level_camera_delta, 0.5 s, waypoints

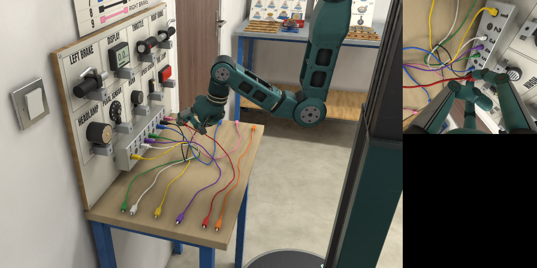R -54 538 1008, -64 65 41, -51 -76 40, 21, tips 0 29 103, 12 7 150, -12 7 150. Base. Camera 1511, 0 50 87, 100 0 0

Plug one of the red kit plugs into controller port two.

R416547439498464483485t500500500i487492492m513492492 B500500500
